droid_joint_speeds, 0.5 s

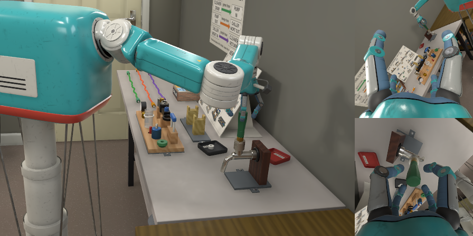R joints -39 71 44 113 -99 99 82, 206 -608 1132, 2 0 -100, -13 99 0, 56, tips 0 -35 123, 34 0 123, 0 34 123, -34 0 123. L joints 35 33 0 92 -57 90 -147, 439 186 1301, -18 -98 -7, -98 18 -4, 126, tips 0 73 123, 73 0 123, 0 -73 123, -73 0 123. Torso joints 641. Base. Camera -999 -710 1561, 90 24 -36, 27 -96 5

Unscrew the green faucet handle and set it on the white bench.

[0.02, 0.00, -0.01, -0.01, 0.00, 0.02, 1.91, 0.56, 0.000, 0.000, 0.000, 0.000, 0.000, 0.000, 0.000, 0.000, 0.000, 0.000, 0.000, 0.000, 0.00, 0.00, 0.00, 0.00, 0.00, 0.00, 0.00, 0.00, 0.000, 0.000, 0.000, 0.000, 0.000, 0.000, 0.000, 0.000, 0.000, 0.000, 0.000, 0.000, 0.000, 0.000, 0.000, 0.000]
